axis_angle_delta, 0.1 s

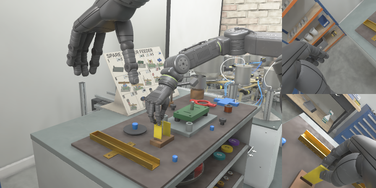R 457 124 93, 0 10 -100, 0 100 10, 0, tips 12 33 104, 20 44 106, 5 46 105, -8 34 53, -17 32 48. L 300 455 324, 0 0 -100, -100 0 0, 81, tips 13 10 103, 18 -89 104, 3 -90 105, -11 -90 102, -24 -88 86. Base. Camera 29 688 397, 64 -71 -29, -75 -67 0

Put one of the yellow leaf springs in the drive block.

right position: 0.1 -2.1 4.7; rotation: -0.33 0.06 0.94 0.1; thumb: 0.1 1.1 -0.4; index: -0.2 -0.8 -0.3; middle: 0.0 -0.5 -0.3; ring: 0.0 0.0 -0.1; little: 0.1 0.0 -0.2
left position: 0.0 0.0 0.0; rotation: -0.99 -0.08 0.07 0.1
